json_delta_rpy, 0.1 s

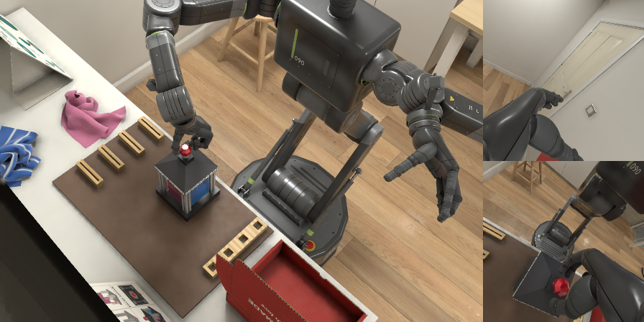R 465 -82 1047, 34 -3 -94, -94 7 -34, 46, tips 15 16 125, 23 77 126, 6 77 125, -9 40 66, -21 39 60. L 366 461 1373, 98 11 -19, 12 -99 4, 96, tips 15 12 123, 21 -106 124, 4 -106 125, -13 -107 122, -28 -104 102. Base. Camera 969 537 2205, -42 -35 -84, -70 71 5

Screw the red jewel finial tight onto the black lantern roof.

{"right": {"position": {"x": 0.7, "y": -0.1, "z": 0.6}, "rotation": {"roll": 0.0, "pitch": 0.1, "yaw": 9.0}}}
